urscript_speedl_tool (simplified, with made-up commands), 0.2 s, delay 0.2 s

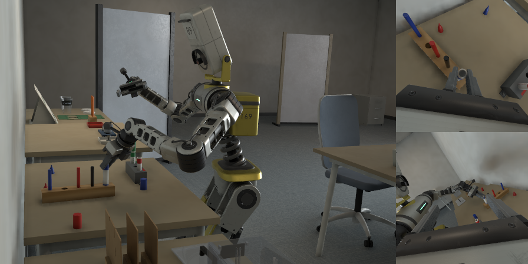R -292 183 1976, 11 7 -99, -94 32 -8, 110. L -327 429 1594, -56 77 32, 49 0 87, 20. Base. Camera 547, 1 18 98, 100 -4 0

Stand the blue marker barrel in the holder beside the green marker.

right: speedl(in_tool([0.000, 0.000, 0.000, 0.00, 0.00, 0.00]), a=5)
right: rq_move(0)
left: speedl(in_tool([0.069, 0.164, -0.027, -0.31, 0.00, 0.38]), a=5)
left: rq_move(254)
set_base([0.000, 0.000, 0.00])
